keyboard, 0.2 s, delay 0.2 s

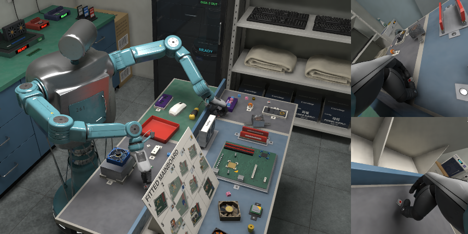R -116 1095 1087, 0 100 0, 36 0 -93, 11, tips 18 29 106, 18 66 107, 6 43 74. L 245 1144 1617, 0 100 0, -94 0 -34, 6, tips 17 -31 107, 18 -62 108, 6 -43 74. Base. Camera 1987, 1 58 82, 100 -1 0

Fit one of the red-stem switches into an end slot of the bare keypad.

L> x6 thumb 1 -2 0 index 0 3 0
